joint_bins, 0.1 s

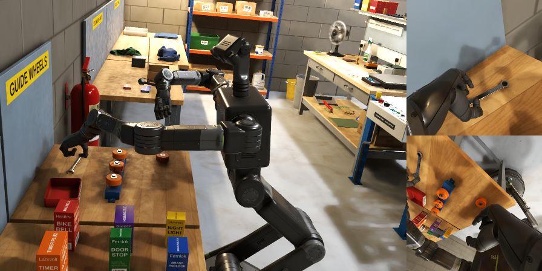R joints 53 90 -40 126 -41 66 -63, 336 -198 194, -1 100 0, 0 0 -100, 18, tips 15 24 124, 15 70 126, 6 43 74, -10 40 66, -22 39 59. L joints 95 9 -96 64 64 -54 62, 662 -43 34, -1 -17 -99, -99 11 -1, 16, tips 18 -25 107, 17 -69 107, 6 -43 74, -10 -40 66, -22 -39 60. Torso joints 214. Base. Camera 372 1543 782, -12 -92 -36, -99 10 10

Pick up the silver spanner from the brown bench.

128 128 128 128 128 128 128 48 128 128 128 128 128 128 128 128 128 128 128 128 128 128 128 126 127 127 127 125 130 130 42 128 128 128 128 128 128 128 128 128 128 128 128 128 128 128 128 128 128 128
